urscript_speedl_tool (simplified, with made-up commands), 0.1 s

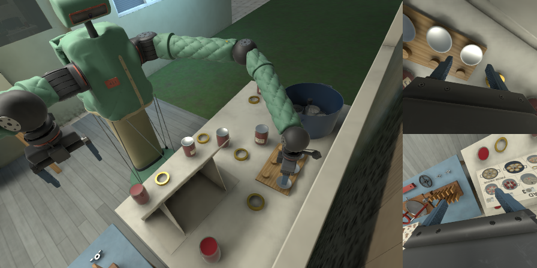R -410 419 338, 0 100 0, 75 0 66, 110. L 245 752 484, -1 100 1, -42 0 -91, 76. Base. Camera 1621, -10 70 71, 99 14 0

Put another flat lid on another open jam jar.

right: speedl(in_tool([0.003, 0.003, -0.003, 0.00, 0.00, 0.00]), a=5)
right: rq_move(0)
left: speedl(in_tool([-0.001, 0.001, 0.025, -0.03, 0.02, 0.00]), a=5)
left: rq_move(78)
set_base([0.000, 0.000, 0.00])
